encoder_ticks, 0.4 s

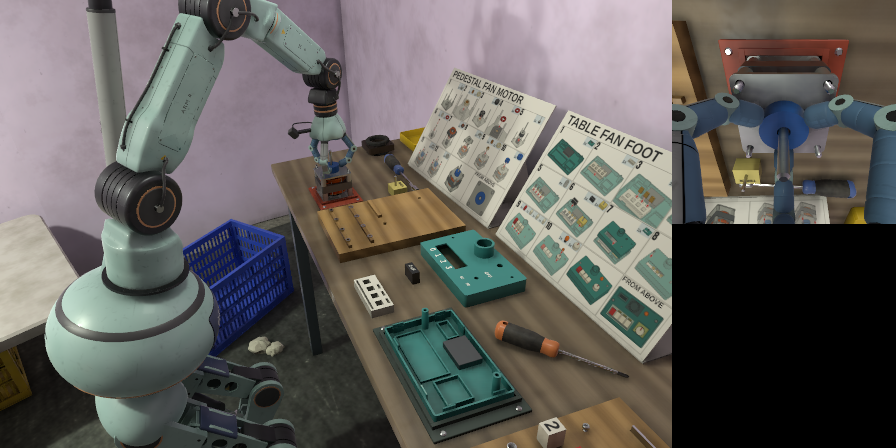R joints -33 24 97 -7 51 -22, 406 278 84, -1 0 -100, 50 86 0, 37, tips 0 -27 132, 22 13 131, -24 14 132. Torso joints 190. Base. Camera 107 -934 633, 20 84 -50, 95 -29 -9
1667,2321,3150,1969,2626,1794,37,0,-27,132,22,13,131,-24,14,132,190,0,0,2048

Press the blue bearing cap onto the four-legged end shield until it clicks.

1663,2289,3127,1972,2682,1792,46,0,-30,132,24,14,132,-25,14,132,190,0,0,2048
